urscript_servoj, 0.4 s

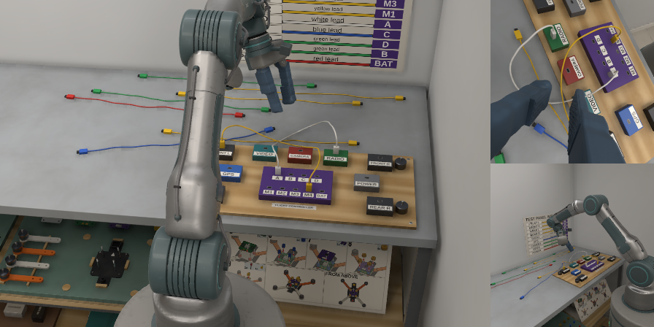R joints 24 38 77 -21 87 -48, 506 -302 904, -46 -18 -87, -48 87 7, 28. Torso joints 27. Base. Camera -881 94 1964, 74 -17 -65, -24 -97 -3
servoj([0.4104, 0.6697, 1.3394, -0.3589, 1.5105, -0.8415])
rq_move(176)
set_torso([0.027])
set_base([0.000, 0.000, 0.0000])

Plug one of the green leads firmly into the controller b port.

servoj([0.2604, 0.9264, 1.0434, -0.6552, 1.6827, -0.9769])
set_base([0.000, 0.000, 0.0002])
